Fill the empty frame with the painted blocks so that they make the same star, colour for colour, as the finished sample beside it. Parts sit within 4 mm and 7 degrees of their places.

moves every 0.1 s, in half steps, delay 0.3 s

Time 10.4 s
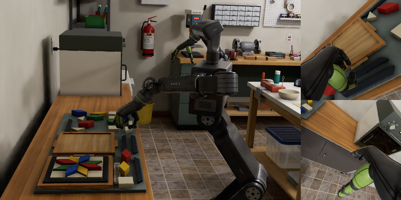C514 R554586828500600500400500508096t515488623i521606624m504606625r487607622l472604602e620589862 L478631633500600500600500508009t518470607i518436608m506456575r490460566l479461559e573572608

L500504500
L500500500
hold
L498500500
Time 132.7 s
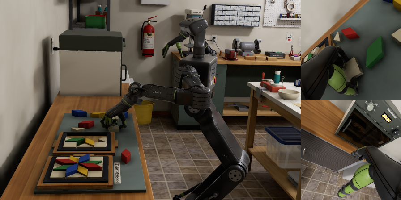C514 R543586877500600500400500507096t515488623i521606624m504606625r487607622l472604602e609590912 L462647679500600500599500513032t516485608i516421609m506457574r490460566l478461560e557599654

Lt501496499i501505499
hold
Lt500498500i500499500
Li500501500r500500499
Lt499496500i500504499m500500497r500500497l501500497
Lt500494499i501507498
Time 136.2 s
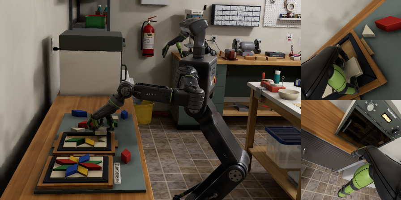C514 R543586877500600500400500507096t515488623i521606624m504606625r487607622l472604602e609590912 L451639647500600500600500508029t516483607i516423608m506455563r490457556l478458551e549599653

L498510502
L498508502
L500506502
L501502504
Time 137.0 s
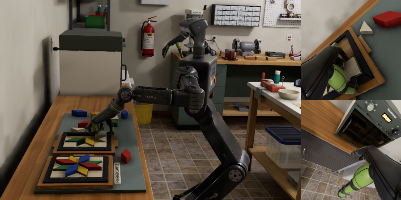C514 R543586877500600500400500507096t515488623i521606624m504606625r487607622l472604602e609590912 L451644648500600500600500508029t516483607i516423608m506455563r490457556l478458551e550599653

hold
Lt500496500i500505499
Lt500499500i500502500
Lt500501500i500499500
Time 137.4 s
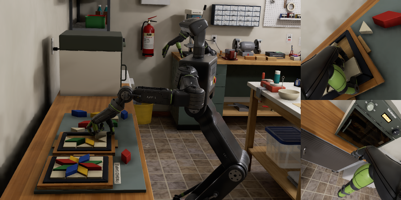C514 R543586877500600500400500507096t515488623i521606624m504606625r487607622l472604602e609590912 L451644648500600500600500508029t516482607i516423608m506455563r490457556l478458551e550599653

Lt500503501i500498502
L498500502
L500492502
L501486504
L501480516500496500500i500500499m500501502r500501501l500501501
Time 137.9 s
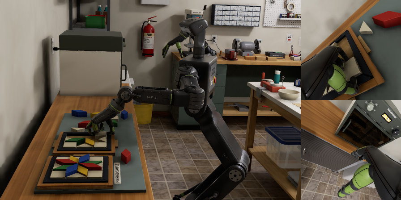C514 R543586877500600500400500507096t515488623i521606624m504606625r487607622l472604602e609590912 L451644648500600500600500508031t516483607i516421609m506455563r490457556l478458551e550599653

L505478532500490500500m500501505r500503503
L509482553500478500500i500500499m500500506r500502506l501502505
L511488571500464500500m500500506l501501504e500496500
L511494583500452500500m500500506r500500503l501501506e488500500
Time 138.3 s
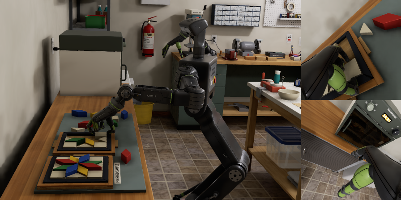C514 R543586877500600500400500507096t515488623i521606624m504606625r487607622l472604602e609590912 L451642649501600500600499509033t516485608i516421610m506455563r490458556l478458551e550598653

L512496587500444500500m500501505r500500502
L512496587500438502500r500500502l500501503
L512500585500436502500r500500502
L512498585500436500500r500500502l500500501
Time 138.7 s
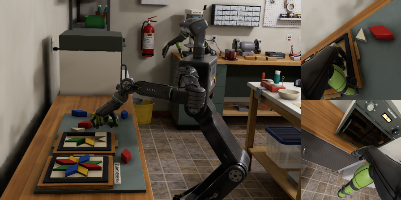C514 R543586877500600500400500507096t515488623i521606624m504606625r487607622l472604602e609590912 L454640663501600500594499533032t516485608i516421609m506456571r490460562l479460556e550598653

L512500585500440500500r500500502
L511502582500448500500
L511506573502458498500
L510508557502474498500
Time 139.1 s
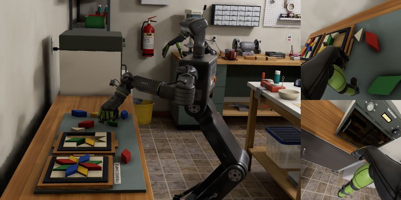C514 R543586877500600500400500507096t515488623i521606624m504606625r487607622l472604602e609589912 L456639679500600500574500568032t516485608i516421609m506457574r490460564l479461559e536595654

L506510538502488500500
L504506518
L503502505500498498500
hold
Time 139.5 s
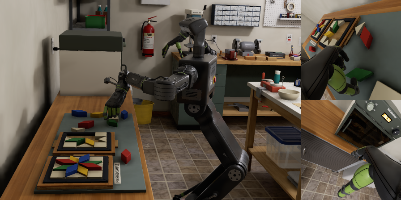C514 R543586877500600500400500507096t515488623i521606624m504606625r487607622l472604602e609589912 L459640696500600500545501589032t516485608i516421609m506457574r490460566l479461559e518592659

hold
hold
hold
hold
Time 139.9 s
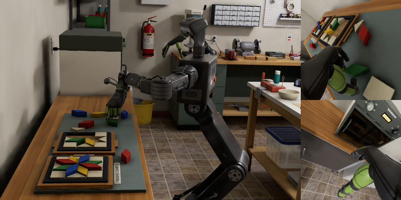C514 R543586877500600500400500507096t515488623i521606624m504606625r487607622l472604602e609589912 L459641699500600500543500590032t516485608i516421609m506457574r490460566l479461559e515592660

L500498498
hold
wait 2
L500504500t500495499i500505499
L500508500
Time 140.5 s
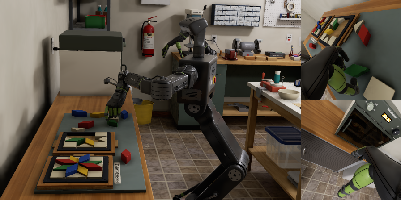C514 R543586877500600499400500507096t515488623i521606624m504606625r487607622l472604602e609589912 L459641699500600500543500590032t516485608i516421609m506457574r490460566l479461559e515592660

L500508500
L500508500t500500499
L500508502t500498499i500503499m500500499r500500499l500500499
L500508502t500498500i500502500m500500501r499500500l501500500
L500510500t500499500i500502499m500500501
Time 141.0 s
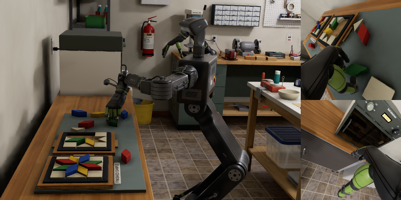C514 R543586877500600499400500507096t515488623i521606624m504606625r487607622l472604602e609589912 L459643699500600500543500590025t516481607i516425608m506457574r490460566l479461559e515592660

L500508500t500499500i500501500r500500501l500500501
L500504500i500502500m500500499l500500499
Lt501496499i501505499m500500497r500499498l500500498
Lt501500500i500499500m499500500r500499500l501500500
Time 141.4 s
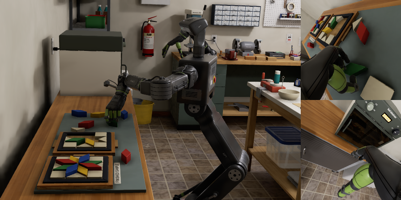C514 R543586877500600499400500507096t515488623i521606624m504606625r487607622l472604602e609589912 L459645699500600500543500590022t516479606i517427607m506457574r490460566l479461559e515592660

Lm500500501r500500501l500500501
Lt500501501
hold
Lt500495500i500504500
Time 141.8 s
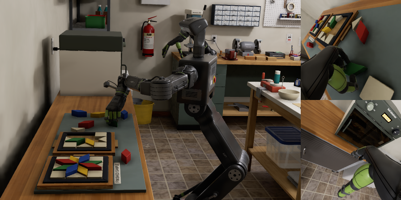C514 R543586877500600499400500507096t515488623i521606624m504606625r487607622l472604602e609589912 L459646699500600500543500590020t517478606i517430607m506457573r490459565l479461558e515592661

hold
Li500505501
Lt500500499i500501499r500500499
Lt500498499i501503498m500500498r500500498l501500498
Lt500495498i501505497m500500497r500500497
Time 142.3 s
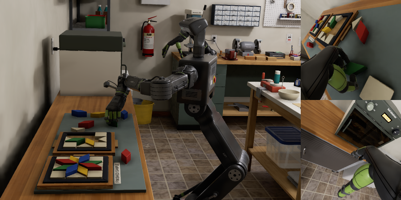C514 R543586877500600500400500507096t515488623i521606624m504606625r487607622l472604602e609589912 L459646699500600500543500590018t517476607i517429608m506457574r490460566l478461559e515592661

Lm500500497r500500497l501500497
Lt501494499i501506499m500500497r500500497
Lm500500497r500500497l501500498
L502494500m500500497r500500497l500500498
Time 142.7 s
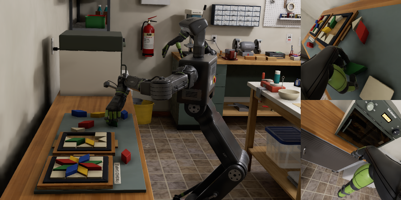C514 R543586877500600500400500507096t515488623i521606624m504606625r487607622l472604602e609589912 L459646699500600500543500590018t517476606i517430607m506456573r490460565l479461558e515592661

L502488500m500500497r500500497l500500498
L500478498
L496466493500506500500m500500497r500499497l500499498
L495456476500522500500
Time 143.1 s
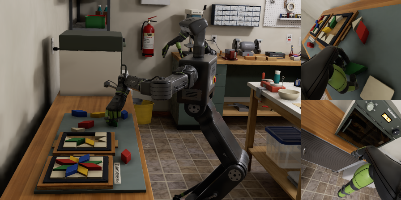C514 R543586877500600499400500507096t515488623i521606624m504606625r487607622l472604602e609589912 L459645699500600500543500590018t517476607i517431608m506456568r490460560l479461555e515592660

L493454457500538500500e566510474
L487464439500550500500m500499498r499499499l500499499e590520473
L485478428500558500500
L485490426500566500500
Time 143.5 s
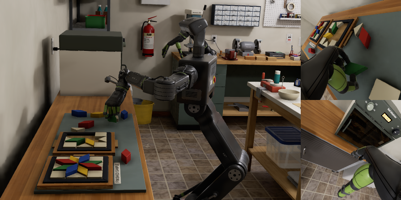C514 R543586877500600499400500507096t515488623i521606624m504606625r487607622l472604602e609589912 L458638695500600500552500585018t517476607i517431608m506456565r490459558l479460553e519592659

L485496428500568500500r500499499l500499499
L486500431500570500500
L486500433500570500500e551518500
L486500433500570500500
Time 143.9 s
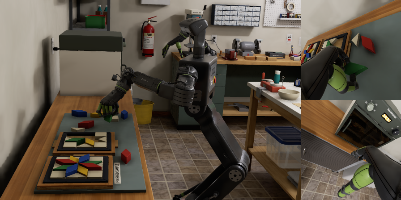C514 R543586877500600500400500507096t515488623i521606624m504606625r487607622l472604602e609590912 L455634680501600500584499554018t517476607i517431608m506455563r490458557l478459552e538596654

L484500434500568500500
L483500430500568500500
L483498430500568502500e465508501
L483500428498568502500
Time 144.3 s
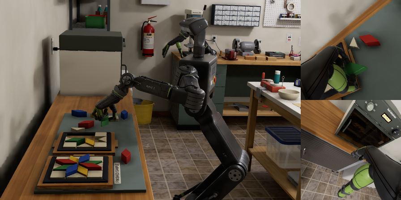C514 R543586877500600500400500507096t515488623i521606624m504606625r487607622l472604602e609589912 L453634665501600501600499506018t517476607i517431608m506455563r490458556l478458551e549599654

L483500428498562500500
L483500430498552500500
L486504440500540500500
L491506455498526500500
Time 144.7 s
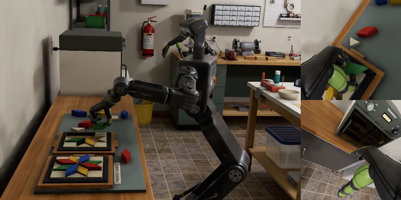C514 R543586877500600500400500507096t515488623i521606624m504606625r487607622l472604602e609590912 L449634650500600501591500458018t517476607i517431608m506455563r490458556l478458551e543600654

L496506472498512500500
L499504486498504500500
hold
hold
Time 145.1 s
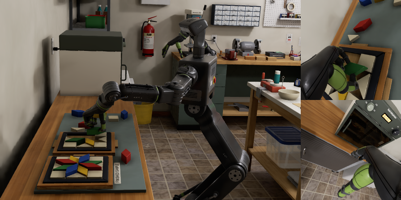C514 R543586877500600500400500507096t515488623i521606624m504606625r487607622l472604602e609590912 L446635638500600501577501436018t517476607i517431608m506455563r490458556l478458551e528595656

hold
L500502500
L500506500
L500508500498502500500
L500508502
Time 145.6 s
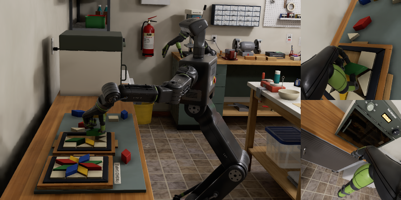C514 R543586877500600500400500507096t515488623i521606624m504606625r487607622l472604602e609590912 L446636637499600500576501435018t517476607i517431608m506455563r490458556l478458551e525595657

L500510502500500500500
L500514502
L500516502
L500516502
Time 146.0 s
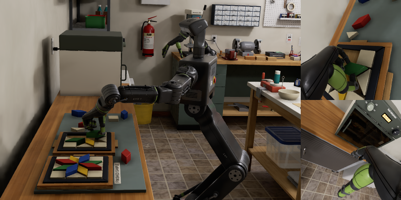C514 R543586877500600500400500507096t515488623i521606624m504606625r487607622l472604602e609590912 L446638636499600499576500435018t517476607i517431608m506455563r490458556l478458551e525595657

L503510504
L505502505
L503500505
L500500502
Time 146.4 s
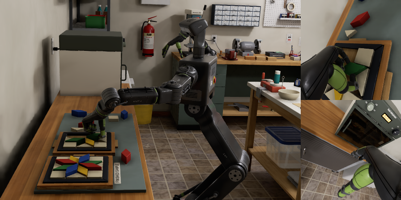C514 R543586877500600500400500507096t515488623i521606624m504606625r487607622l472604602e609590912 L446641636500600500576500435018t517476607i517431608m506455563r490458556l478458551e526595657

L500500502
hold
hold
hold
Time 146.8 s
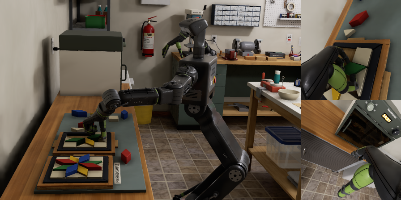C514 R543586877500600500400500507096t515488623i521606624m504606625r487607622l472604602e609590912 L447643637499600500576500435018t517476607i517431608m506455563r490458556l478458551e527595656

hold
hold
hold
L501498504
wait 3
Lt501494498r500499500
Lt500497499i500502499
Lt500501500i500499500r500501500
Lt500503500i500497500r500501500
Li500498500
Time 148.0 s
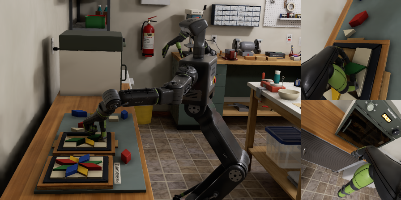C514 R543586877500600500400500507096t515488623i521606624m504606625r487607622l472604602e609590912 L447643637500600500576500435018t517476607i517431608m506455563r490458556l478458551e527595656

hold
hold
L500490502
L500482502t499500500
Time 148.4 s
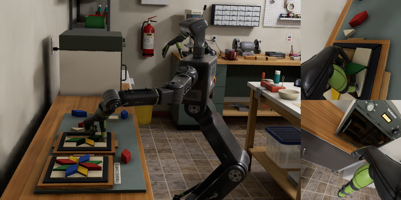C514 R543586877500600500400500507096t515488623i521606624m504606625r487607622l472604602e609590912 L447643637500600500576500435022t517478606i517428608m506455563r490458556l478458551e527595656

L501478514500502500500m500501504r500501502l500501501
L505476532500504500500m500500506r500501506l501502505
L509480562500510500500m500500506r500501506l500501504
L514486589500516500500m500500506l501502504
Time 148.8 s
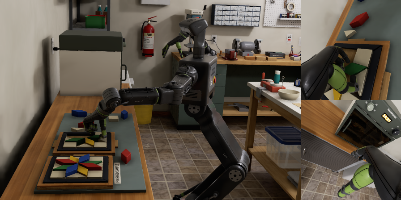C514 R543586877500600500400500507096t515488623i521606624m504606625r487607622l472604602e609590912 L447641637499600500576500435022t517479606i517428608m506455563r490458556l478458551e527595656

L516492609500524500500m500501505r500500502l501502503e529514494
L517496621500530500500r500500502l501501504e522516498
L518498625502536500500m500500502r500500502l500500502
L518498625502538500500r500500502
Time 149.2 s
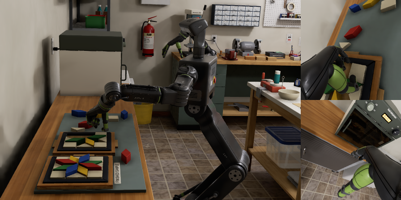C514 R543586877500600500400500507096t515488623i521606624m504606625r487607622l472604602e609590912 L449637652499600499570500428022t516479606i517428608m506456571r490459562l478461556e533596655

L517500623502538498500r500500502l500500501
L518498625502540498500
L518500625502538500500
L518500625502536500500
